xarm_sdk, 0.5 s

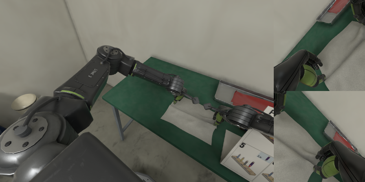R 567 -108 49, 2 -6 -100, 100 10 1, 19, tips 15 28 124, 22 61 126, 4 63 125, -12 63 122, -28 66 110. L 571 108 50, 1 7 -100, -99 17 0, 23, tips 15 -28 125, 22 -67 126, 4 -64 125, -13 -66 122, -28 -67 110. Base. Camera 89 48 582, 55 41 -73, 60 -80 0
right.set_servo_cartesian([566.8, -108.1, 49.2, 179.5, 3.7, 95.5])
right.set_gripper_position(169)
right.move_thumb(14.9, 27.9, 124.4)
right.move_index(21.6, 61.2, 125.8)
right.move_middle(4.2, 62.8, 125.0)
right.move_ring(-12.4, 63.2, 121.8)
right.move_little(-28.2, 66.4, 109.9)
left.set_servo_cartesian([571.3, 108.1, 50.0, 180.0, 3.8, -99.7])
left.set_gripper_position(203)
left.move_thumb(15.2, -28.0, 124.6)
left.move_index(21.5, -67.3, 125.9)
left.move_middle(3.6, -64.4, 125.3)
left.move_ring(-12.9, -66.3, 121.7)
left.move_little(-28.2, -67.4, 109.7)
base.move(0.0, 0.0, 0.0)

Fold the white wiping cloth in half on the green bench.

right.set_servo_cartesian([563.6, -106.0, 38.3, 180.4, 3.7, 95.5])
right.set_gripper_position(271)
right.move_thumb(14.9, 24.7, 124.6)
right.move_index(21.4, 69.5, 125.6)
right.move_middle(4.2, 69.8, 125.2)
right.move_ring(-12.7, 70.2, 121.8)
right.move_little(-27.6, 71.4, 109.2)
left.set_servo_cartesian([559.5, 109.8, 39.0, 179.0, 3.8, -99.8])
left.set_gripper_position(309)
left.move_thumb(15.1, -22.2, 124.3)
left.move_index(21.1, -71.4, 125.7)
left.move_middle(3.6, -70.7, 125.1)
left.move_ring(-13.0, -72.8, 121.7)
left.move_little(-27.8, -73.9, 109.7)
base.move(0.1, -0.1, 0.0)
